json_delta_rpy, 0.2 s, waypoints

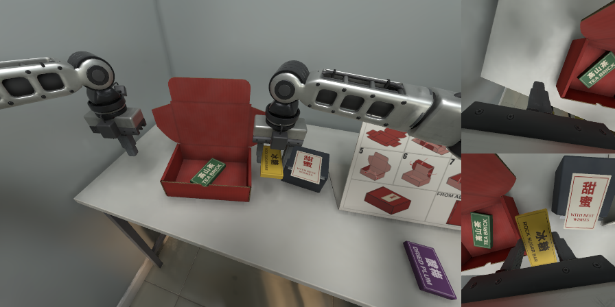R 465 -88 128, 5 -1 -100, -9 -100 0, 54. L 470 290 136, 0 0 -100, -3 -100 0, 0. Base. Head 3 43. Camera 123 4 467, 73 4 -69, 5 -100 0

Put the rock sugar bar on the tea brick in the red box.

{"right": {"position": {"x": 13.0, "y": 58.7, "z": -3.7}, "rotation": {"roll": 0.4, "pitch": -0.4, "yaw": 1.2}, "grip": 0.37}, "left": {"position": {"x": -0.2, "y": 0.2, "z": -0.5}}, "base": {"forward": 0.1, "left": 0.1, "turn_left": 0.0}}
